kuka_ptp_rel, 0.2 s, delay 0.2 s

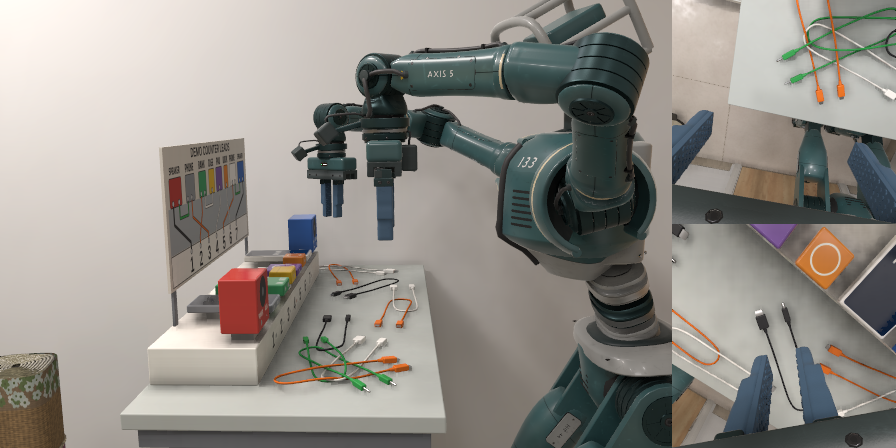R joints 119 44 -107 88 110 -93 -10, 497 -240 194, 1 1 -100, 79 -61 0, 21. L joints -15 122 35 112 125 -92 37, 362 319 244, 0 0 -100, 0 -100 0, 110. Torso joints 369. Base. Camera 334 1325 392, 10 -98 -14, -100 -9 -3

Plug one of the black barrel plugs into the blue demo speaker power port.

R: PTP_REL {A1 -2.95, A2 0.56, A3 -0.62, A4 1.45, A5 -2.30, A6 2.95, A7 0.80}
